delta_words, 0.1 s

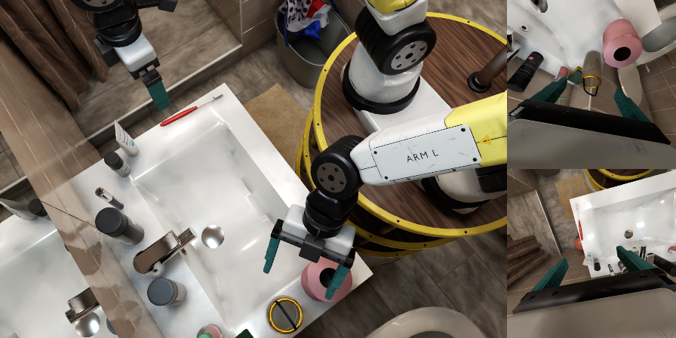R -196 669 384, 0 100 0, 58 0 -81, 110. L 84 775 41, -17 83 -54, 92 -5 -38, 107. Camera 974, 0 95 30, 100 0 0

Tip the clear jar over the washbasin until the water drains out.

R right 0 L left 5 down 31 near 5 tipnear 5 ccw 5 tipleft 4 close 3
